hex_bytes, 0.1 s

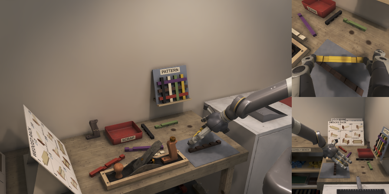R 278 724 1176, -54 74 39, 55 -3 83, 143, tips 0 -85 176, 30 108 171, 0 81 179, -30 125 157. Base. Camera 793, 0 41 91, 100 -1 0

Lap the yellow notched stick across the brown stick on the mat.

7F27C27F88C882673827D800800800800800800800800800800800800800800800
